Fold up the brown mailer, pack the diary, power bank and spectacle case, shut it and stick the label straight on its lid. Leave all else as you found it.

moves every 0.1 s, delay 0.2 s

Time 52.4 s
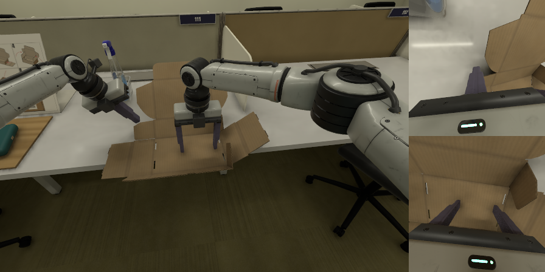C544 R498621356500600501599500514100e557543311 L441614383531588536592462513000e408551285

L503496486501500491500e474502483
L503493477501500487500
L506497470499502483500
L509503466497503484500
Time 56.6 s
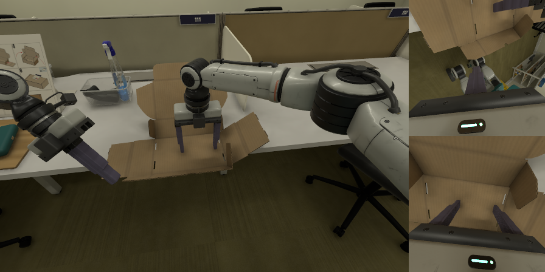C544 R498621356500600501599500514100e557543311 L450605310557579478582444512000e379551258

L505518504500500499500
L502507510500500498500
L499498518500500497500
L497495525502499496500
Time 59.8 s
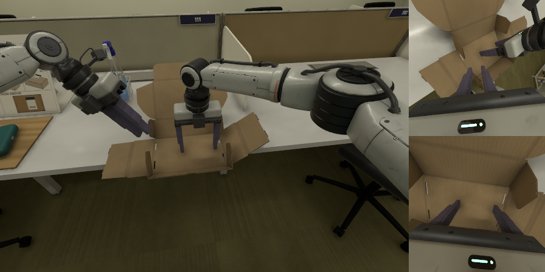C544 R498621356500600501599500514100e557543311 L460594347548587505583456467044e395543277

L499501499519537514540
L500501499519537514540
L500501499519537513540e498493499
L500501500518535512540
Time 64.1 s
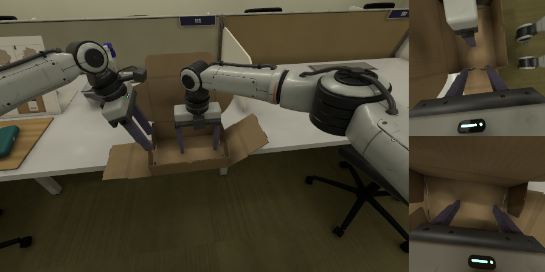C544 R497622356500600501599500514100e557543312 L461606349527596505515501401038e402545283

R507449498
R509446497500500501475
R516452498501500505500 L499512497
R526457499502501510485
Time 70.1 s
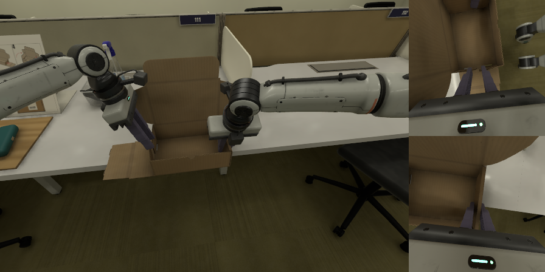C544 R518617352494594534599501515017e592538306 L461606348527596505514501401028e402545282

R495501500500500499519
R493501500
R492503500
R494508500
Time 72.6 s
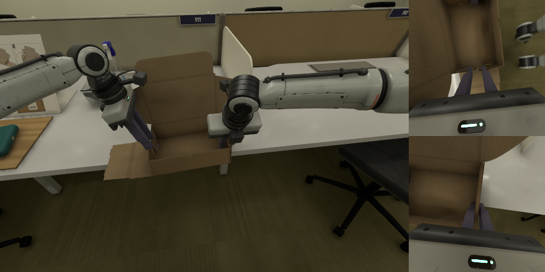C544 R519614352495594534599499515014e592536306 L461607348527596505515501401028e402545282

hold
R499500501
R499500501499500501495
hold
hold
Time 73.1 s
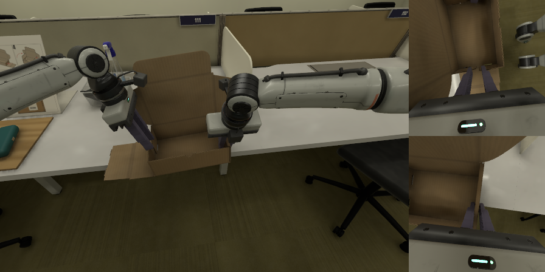C544 R519614352496594534599499515014e592537306 L461607348527596505515501401028e402546282

hold
R499499501499500502504
hold
R499503500
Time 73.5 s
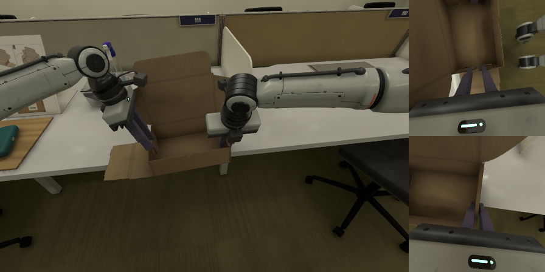C544 R519614352497594534599498515013e591537306 L461607348527596505515501401028e402545282

R499510500
R498516500499500503504
R497519500500500502504
R497519500500500501504
R499520500
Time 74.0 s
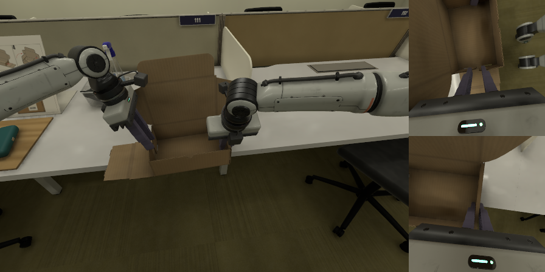C544 R519618352495594534599499515010e591540306 L461607348527596505514501401028e402546282

R499521500499501500504
R500519499
R500515499
R500508499
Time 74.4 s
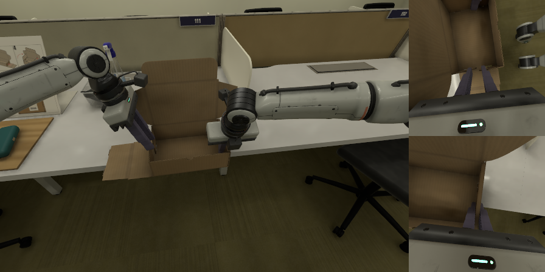C544 R518621353494593536599500515009e591541307 L461607348527596505514501401028e402546283

R500503499
hold
hold
R500503499500500500490 L498497497498499501500
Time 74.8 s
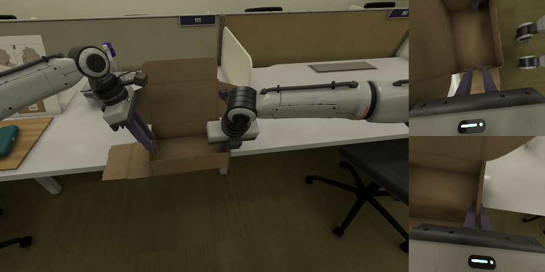C544 R518621352494594534599500515009e592541306 L461607348527596505514501401028e402546282

L497484497498497500500
L493478496497490495496
R501503500499501499500 L486481494496481491487
Re497497501 L477489490494472487500e467502474
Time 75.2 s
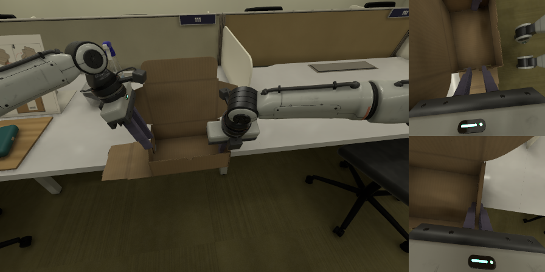C544 R518621352494594535599501515009e592541306 L461602347528596504518499402031e400544280

L473494488492465483486e460506463
R501503499 L470495487492461481500e459508456
L469496487492461481500
L468497487491462480500
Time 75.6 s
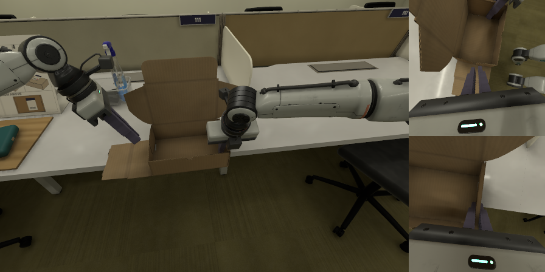C544 R518621352494594534599501515009e592540306 L450598342544589512558482420009e384546265

L466500487490462479491
L463507486488464477500
L461515485487468476500
L462524487488474477500
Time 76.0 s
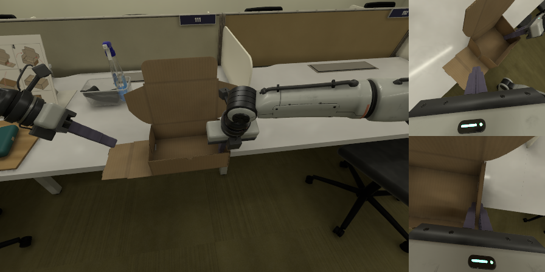C544 R518621352494594534599501515009e592540306 L436597336557576531582452467000e371549242

L467532489490479480500
L478542493494486487500
L489549496497493493500e502512501
L498546499
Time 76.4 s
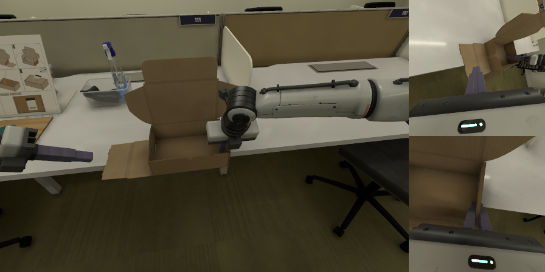C544 R518621352494594534599501515009e592540306 L421609331566562543567426506000e369552229

L503537500
L510527501
L516518502
L521511503
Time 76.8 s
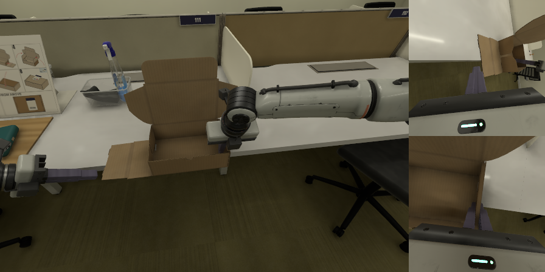C544 R518621352494594534599501515009e592540306 L420627330567560544563423509000e370558232

L523504503
L516489503
L509475502
L507468502
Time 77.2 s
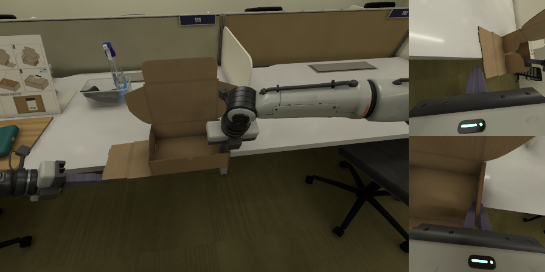C544 R518621352494594534599501515009e592540306 L429630332567560544563423509000e371559234

L509467502
L511467503e497485500
L512468504e498487502
L515469505
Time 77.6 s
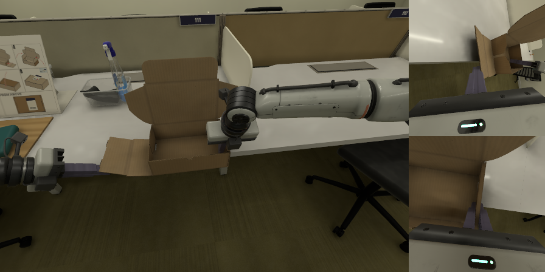C544 R518621352495594534599500514009e592540306 L432616332566560544564423509000e370553233

L519472504
L526478504
L531487504499500500500
L531499505499500502500
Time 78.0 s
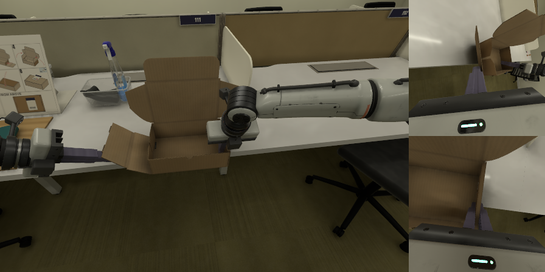C544 R518621352494594534599501514009e592540306 L440603334566561544564424510000e370550235

L530509504499500506500
L528516503498501515500
L524516503497501521500
L513509503498499516500e511489527
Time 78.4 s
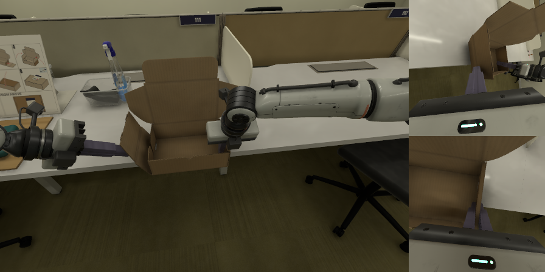C544 R518621352495594535599500514009e592540306 L453604336562566543569428511000e373550246

L503505501
hold
hold
L494497505500500503530
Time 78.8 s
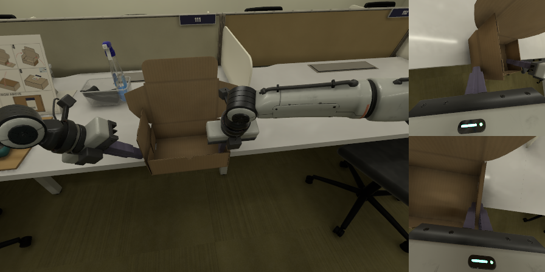C544 R518621352495594535599500514009e592540306 L457607337548577542581443513000e376547252

L488493509499500505540
L489487512499501505540
L494484513500500504540
L502487510500500503524
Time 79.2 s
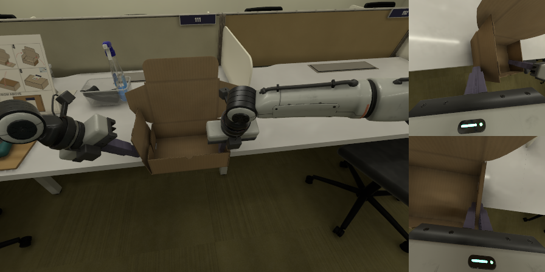C544 R518621352494594534599501514009e592540306 L454605339545580541584447513020e377545254

L510492508
L519498506
L524503505
L525509504500500502500
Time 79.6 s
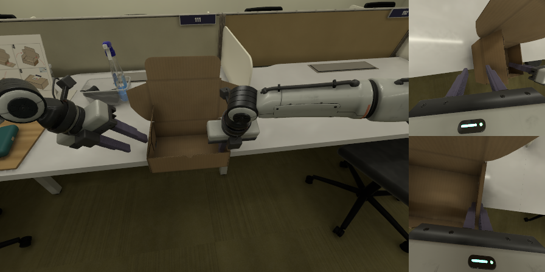C544 R519621352494594534599502513009e593540306 L455601343541582540586450513054e379543259

L520516502499500507500
L512521501497500517500e525491530
L504522500496500526494e534485537
L499522499496500528500e537487535
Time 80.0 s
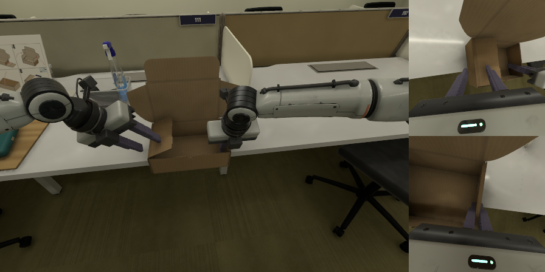C544 R519621352495594535599500514009e592540306 L464605344535585539589457514055e387543269

L497522499497500524482e537494530
L499523500498500518500e530500522
L500523500498500511484e522502514
L496516499e509503506
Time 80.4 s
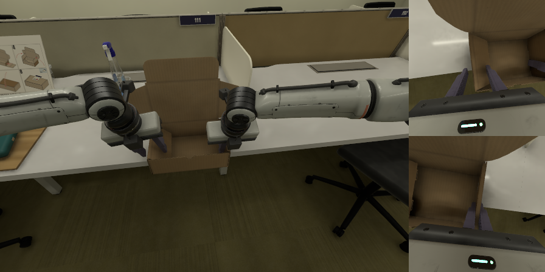C544 R518621352495594535599500514009e591540306 L464614344502594535599492514037e401540282

L492509498499500502493
L490503498
L488502498500499501490
L491502500500499502490
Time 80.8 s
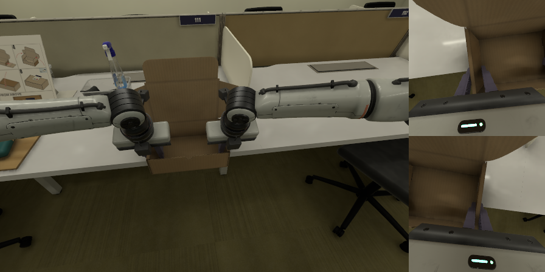C544 R518621352495594535599500514009e591540306 L463618344497594534599498514028e403540283

L494502500499499503490
L497502501499500502490
L498501501499500502490
L499501501500500502490
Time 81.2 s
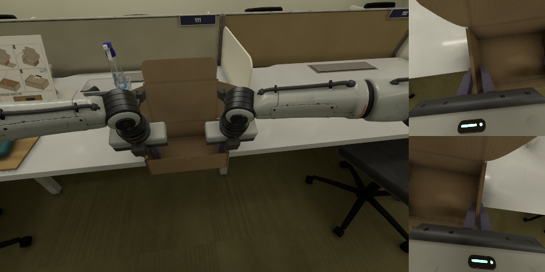C544 R517621352495594535599500514009e591540306 L462618344497594534599498515021e402540282

L499502500500500502491
L499502500500500502491
hold
hold
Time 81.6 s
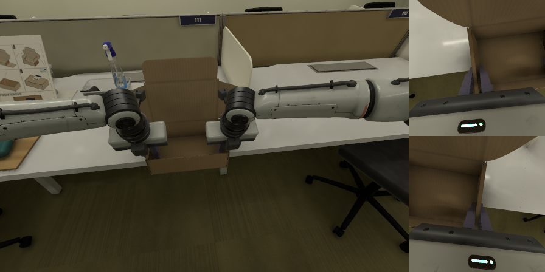C544 R518621352495594535599500514009e591540306 L462618344497594534599498514016e402540282

hold
L502501501499500501506
L504500501499500501522
L505499501
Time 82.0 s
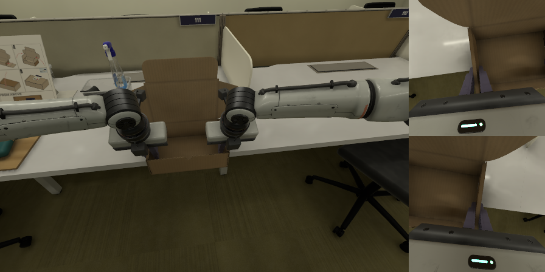C544 R518621352495594534599500514009e591540306 L462618344496594534599499514014e402540282

L506499501
L506504501
L501509501500499500495
L497508500
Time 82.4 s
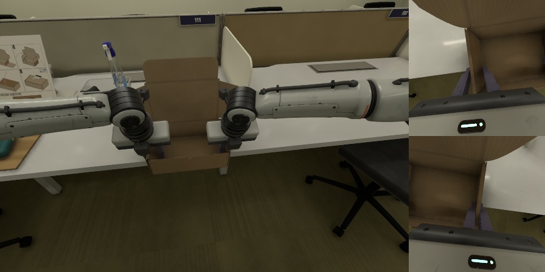C544 R518621352495594535599500514009e591540306 L464618344496594533599500514036e404540283

L494503499500500500487
L492500499
L492499499500500500471
L496498500
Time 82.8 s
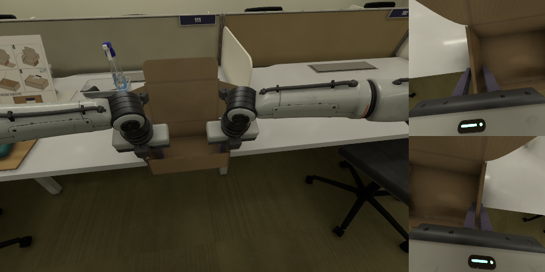C544 R518621352495594535599500514009e591540306 L462620344496594533599499515036e402541282

L497499501
L502499501
L503498501
L502498501500500500497
